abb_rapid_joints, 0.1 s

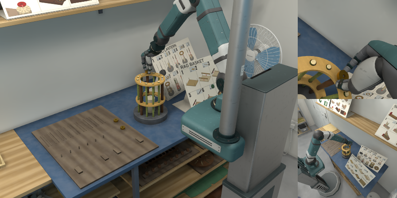R joints 8 29 108 6 0, 636 -66 1099, 0 0 -100, 99 -14 0, 11, tips 15 29 125, 15 65 126, 7 44 70. Torso joints 778. Base. Camera -541 906 1764, 67 -56 -48, -65 -76 -2
MoveAbsJ [8.0,28.9,107.9,6.4,-0.2], vmax, fine, tool0;
g_MoveTo 10.6;
Set_thumb [15.3,29.3,125.1];
Set_index [14.8,65.4,125.8];
Set_middle [6.7,44.3,69.5];
Set_torso [777.8];
Set_base [0.0,0.0,0.0];

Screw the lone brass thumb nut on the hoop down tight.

g_MoveTo 16.6;
Set_thumb [13.3,25.3,124.1];
Set_index [16.8,69.4,124.8];
Set_middle [6.6,44.3,68.7];
